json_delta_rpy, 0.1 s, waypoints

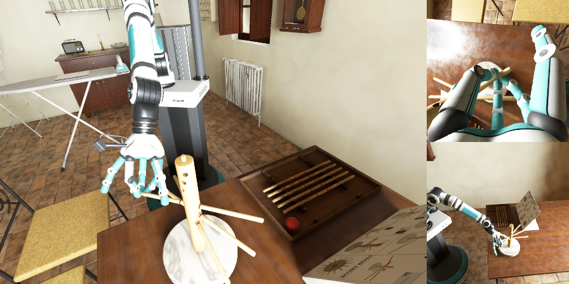R 724 255 207, 53 0 -85, -85 9 -52, 5, tips 0 -11 146, 89 -29 145, 6 8 146, -6 9 146, -90 -29 145. Base. Camera 1034 552 589, -80 -24 -55, -24 97 -7

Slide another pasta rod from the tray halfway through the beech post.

{"arm": {"position": {"x": 0.7, "y": 5.0, "z": 1.1}, "rotation": {"roll": 0.1, "pitch": -0.1, "yaw": 0.1}, "grip": 0.07, "thumb": {"thumb_x": 0.0, "thumb_y": 26.1, "thumb_z": -19.8}, "index": {"index_x": 0.7, "index_y": 0.1, "index_z": 0.1}, "middle": {"middle_x": -10.2, "middle_y": -20.5, "middle_z": -15.0}, "ring": {"ring_x": 10.1, "ring_y": -22.7, "ring_z": -17.9}, "little": {"little_x": -0.3, "little_y": -0.6, "little_z": -0.1}}}
